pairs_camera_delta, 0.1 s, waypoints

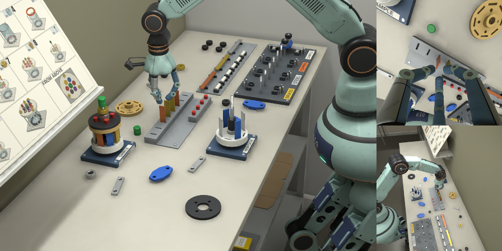R -80 -87 1799, 4 85 52, 38 -50 78, 20, tips 0 -18 146, 15 9 146, -15 9 146. Base. Camera 977, -4 -85 -52

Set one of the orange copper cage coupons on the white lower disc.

position x=+1 y=+18 z=+11 rotation rx=+0.0 ry=+0.0 rz=+0.1 grip=-1 thumb thumb_x=+0 thumb_y=+0 thumb_z=+0 index index_x=-1 index_y=+0 index_z=-1 middle middle_x=+0 middle_y=+0 middle_z=+0 | base forward=+0 left=+1 turn_left=+0.1
